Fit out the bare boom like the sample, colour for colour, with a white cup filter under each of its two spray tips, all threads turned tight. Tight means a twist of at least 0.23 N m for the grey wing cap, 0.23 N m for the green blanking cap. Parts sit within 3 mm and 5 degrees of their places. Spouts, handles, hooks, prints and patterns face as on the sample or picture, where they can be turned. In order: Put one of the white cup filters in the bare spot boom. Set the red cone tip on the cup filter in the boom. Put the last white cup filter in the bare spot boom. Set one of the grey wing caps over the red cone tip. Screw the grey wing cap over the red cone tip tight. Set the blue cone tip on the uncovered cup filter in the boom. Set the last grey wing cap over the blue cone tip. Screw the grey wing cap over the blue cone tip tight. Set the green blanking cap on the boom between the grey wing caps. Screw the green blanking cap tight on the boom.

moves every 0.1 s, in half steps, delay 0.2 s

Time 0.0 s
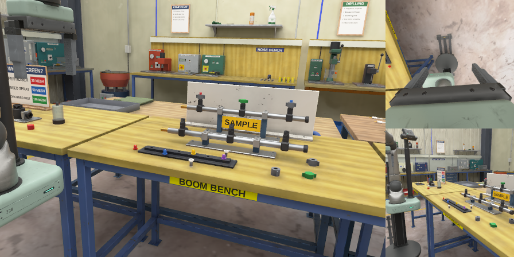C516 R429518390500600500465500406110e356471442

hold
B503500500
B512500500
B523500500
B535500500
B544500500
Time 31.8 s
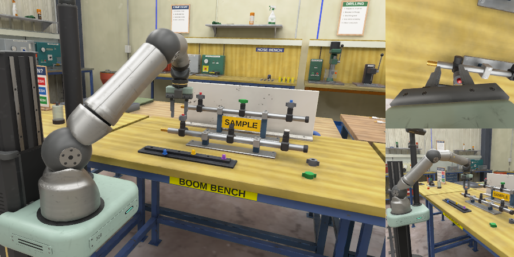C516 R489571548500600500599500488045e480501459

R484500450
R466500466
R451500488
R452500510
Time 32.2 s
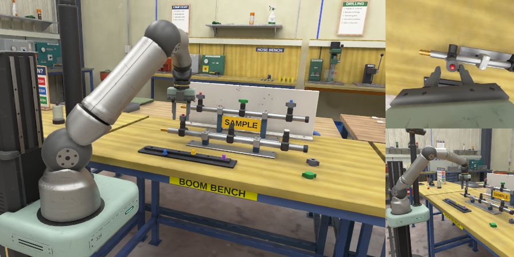C516 R490571537500600500599500488045e479495449

R461500527
R479502546
R498500558
R516500553
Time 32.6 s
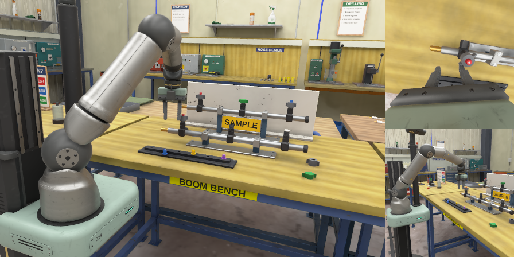C516 R481571538500600500599500488045e475493450

R528502537
R543502515
R551502498e521516498
R543500480
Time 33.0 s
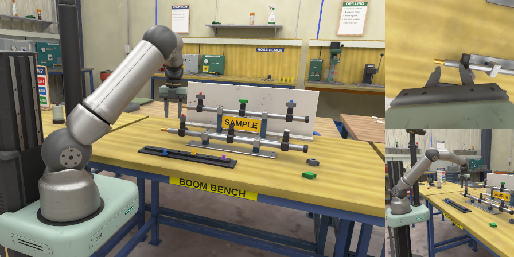C516 R483571548500600500599500488045e477499459

R527500465
R505500447
R491500439
R477500451
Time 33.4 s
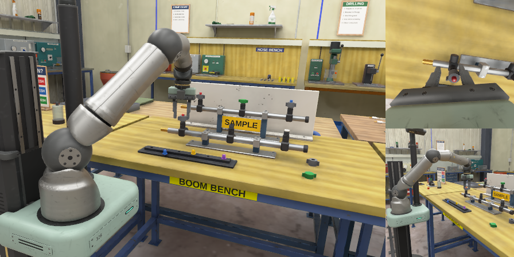C516 R491572545500600500599500488045e480500456

R464500474
R453500497
R451500515
R464500535
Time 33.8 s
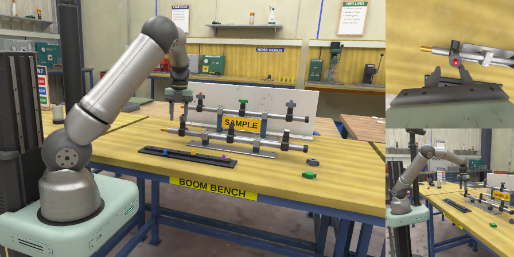C516 R487572535500600500599500488045e477493447

R483500547
R503502552e516532545
R516502550
R535502536
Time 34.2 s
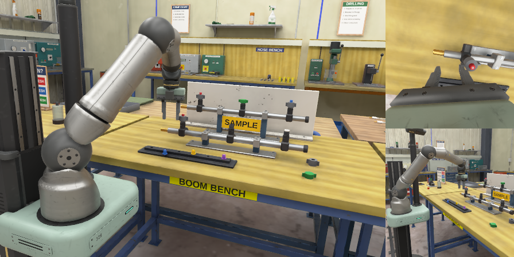C516 R480572541500600500599500488045e475494453

R547500514
R548500493
R539500476
R521500454
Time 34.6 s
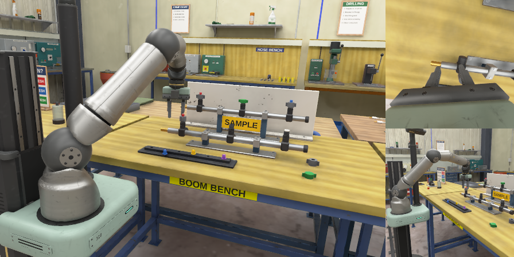C516 R486572549500600500599500488045e479501460

R502500442
R488500445
R479500461
R477500481
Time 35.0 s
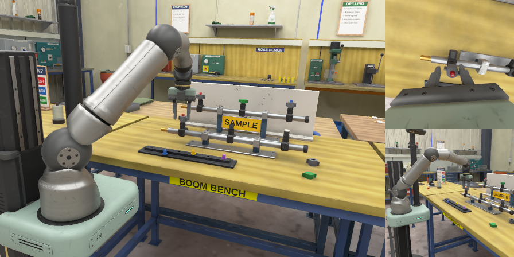C516 R491572541500600500599500488045e480497452

R481500496
R490500502
R494500503
hold
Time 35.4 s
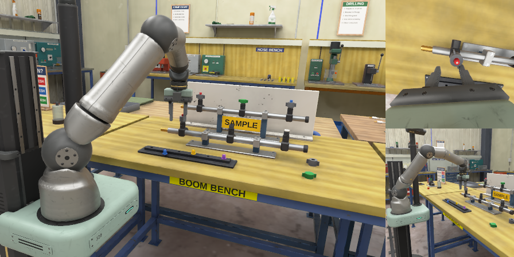C516 R487572535500600500599500488045e477493448

hold
hold
hold
R493500502
R489500500
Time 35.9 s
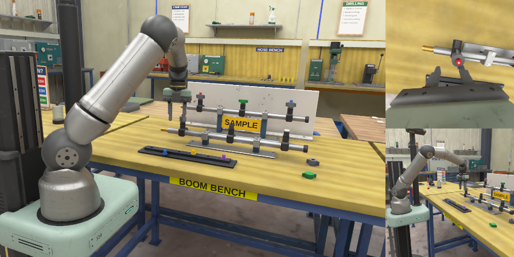C516 R487572536500600500599500488045e477493448

R487500502
R487500502
R486500503
R486500503e501504501
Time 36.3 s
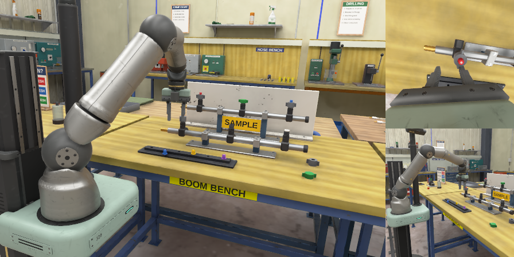C516 R485572536500600500599500488045e476493448

R487500505
R489500506
R490498507
R492500509
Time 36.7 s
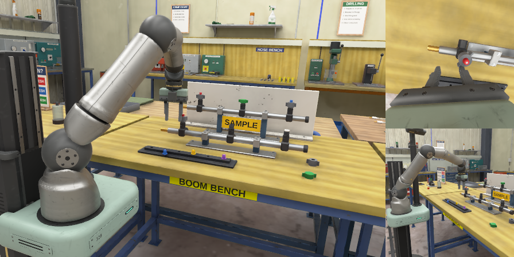C516 R483572536500600500599500488045e476493449

R493500510
R495500514
R495500517
R500500500500500500500
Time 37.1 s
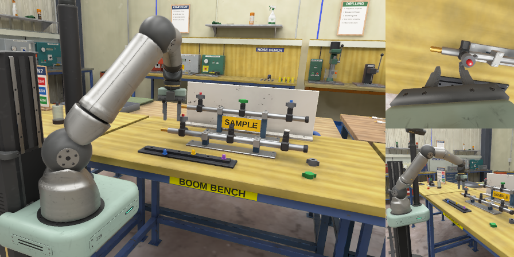C516 R481572538500600499599500488046e476493450

R498500496
hold
hold
hold
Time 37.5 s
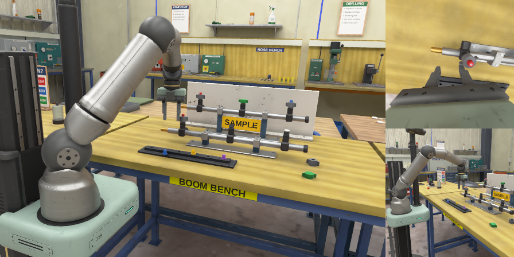C516 R481572538500600499599500487045e476493450

hold
R499500501
R497500506503502500500
R496500510503508500500
R499500510500512500500
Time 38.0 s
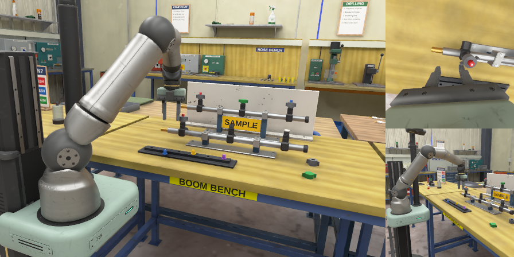C516 R480572538500600500599500487045e476493450

R498500511500512500500
R498500514500512500500
R499500518501512501500
R499500521503510500500
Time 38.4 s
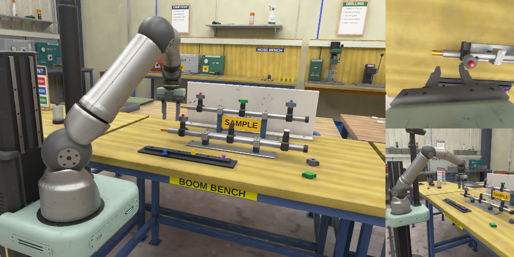C516 R480572540500600499598500478045e475493452

R499500521503508500500
R501500523503510500500
R502498524503510500500
R502498524506508500500
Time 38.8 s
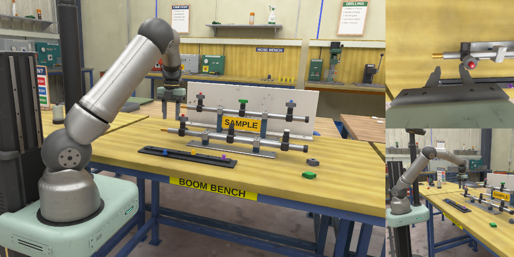C516 R480572541500600498595500469045e474494454

R504498528506506500500
R504498531506506500500
R500502503500496500500
R500502500
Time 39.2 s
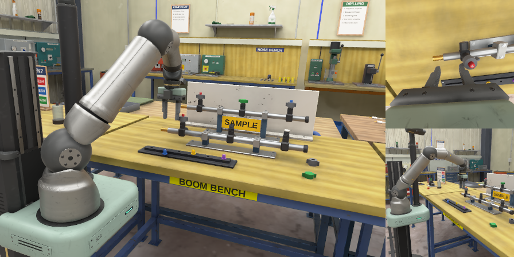C516 R480572543499600497591500459046e474495457

hold
hold
hold
R502502507503498500500
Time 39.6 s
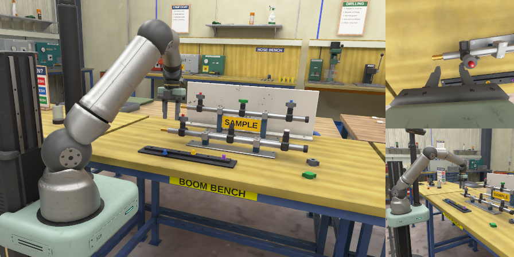C516 R480572542499600496592499461045e474495456

R502502504
R501498501504498501500
R501490499
R501470499503496500500
R503456491504496498500
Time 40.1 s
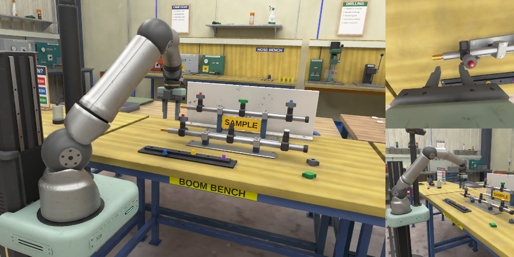C516 R480572542499600497592500461045e474494455

R500468465510492498500
R498490438514488497481
R494514418518484495500
R494534410520484496500e458454398
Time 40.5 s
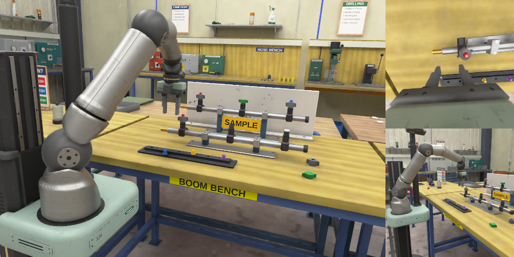C516 R480565536500600503594501466045e471490449

R495540405517486497500
R497540410517486497500
R494536421517486497500e423468445
R497534429515486495500e413472468
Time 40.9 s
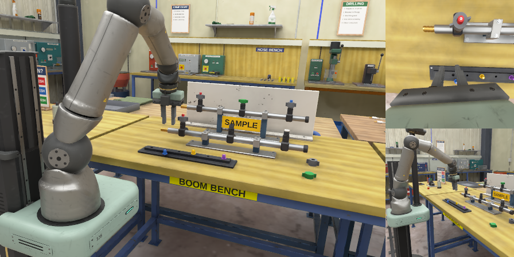C516 R479572516502599517597502477026e461479428

R498538438513488495500e431482477
R499546439511492497500e471492473
R500544456508494497500
R499534477504494498500
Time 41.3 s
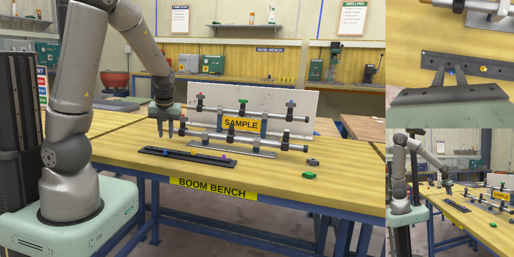C516 R478581501503596529599501487026e445473418

R498522493503496500500
R500510497
hold
hold
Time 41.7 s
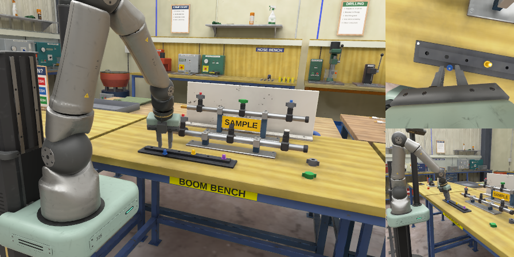C516 R478588496503595533600500490026e447474415

R500502500
R500512500497502500500
R500520500496502499500
R500522500
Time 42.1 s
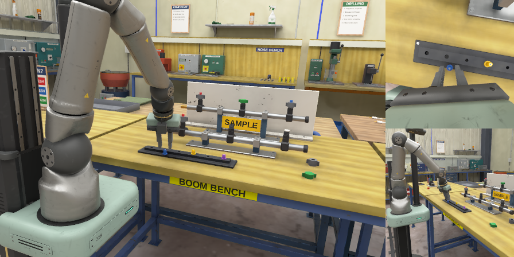C516 R478588496503595532599500490026e447474415

R499518499
R499510499
R500504500
hold
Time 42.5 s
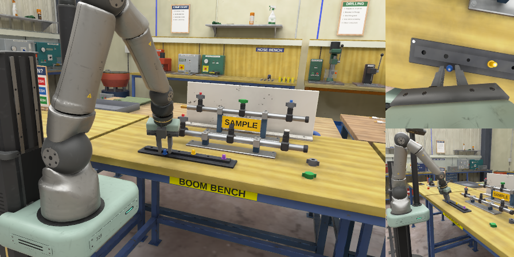C516 R478593496504595531599500489026e450474418

R500500500499500501483
hold
hold
hold
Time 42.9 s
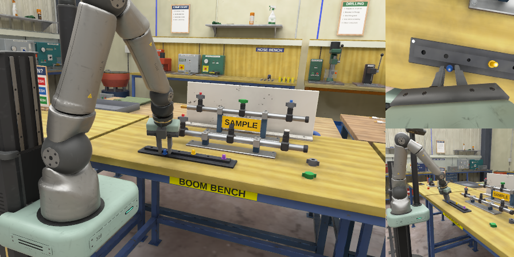C516 R478593496503595530599500489011e450475418

R500496500
R503476500500504500497
R510458501500506500500
R535458503500510500500
R567466505499514501500
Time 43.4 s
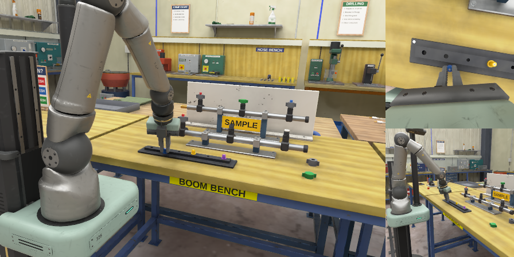C516 R478591496504595530599500488011e448474418

R588472505499518501500
R599476505497524500500
R605478508497524500500
R605478508499522499500
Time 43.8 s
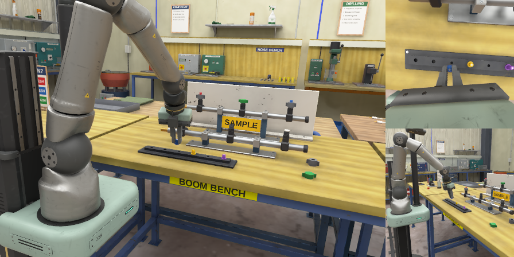C516 R491582497506596529597501478011e450474417

R606478506499522499500
R606478506499522499500
R606478506500522500500
R606478506501522499500
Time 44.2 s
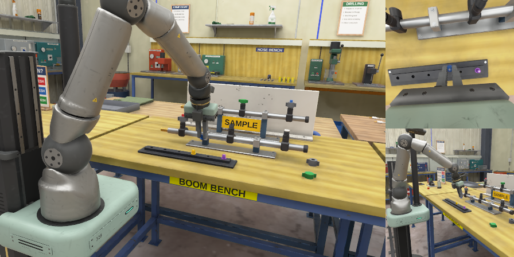C516 R515577499511596526592500461011e462479418

R606478506500522497500
R604478506500522497500
R604478506501522499500
R606478506501522499500
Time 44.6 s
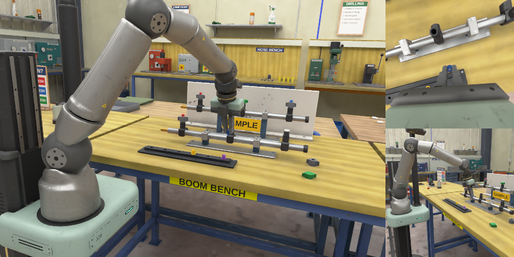C516 R539572501515596523584500446011e475486422

R605478508501520499500
R605476508501522499500
R601478506500524497500
R592482507501524496500
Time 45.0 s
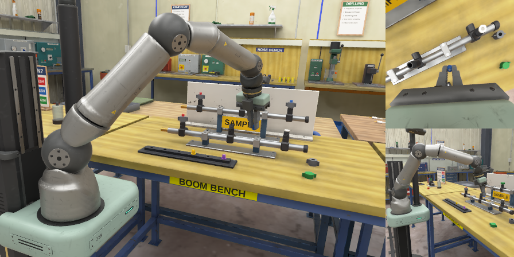C516 R562567502519596521574500433011e487496428

R582486506503520497500
R574490503503516497500
R552500502500510497500
R531506502500504497500
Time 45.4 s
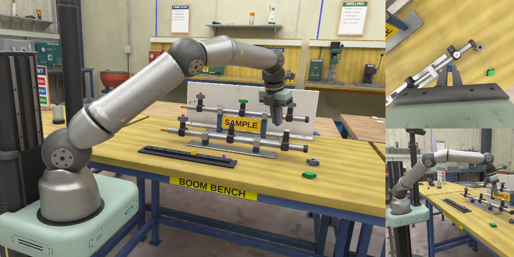C516 R583563504523596518561500421011e497509439

R516506501501502499500
hold
hold
hold
